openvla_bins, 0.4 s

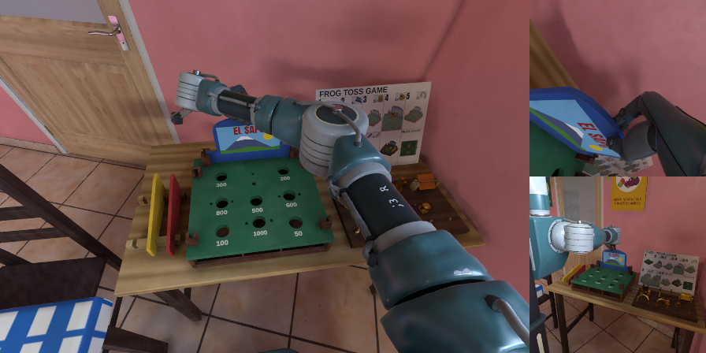R -56 -175 713, 61 44 66, -7 -80 60, 4, tips 16 33 125, 25 52 126, 7 54 125, -10 43 56, -22 42 51. Base. Head -8 50. Camera 668, 0 -64 -77

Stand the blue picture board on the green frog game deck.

128 128 128 128 128 128 14 123 108 135 132 141 133 129 136 132 128 128 128 128 128 128 128 128 128 128 128
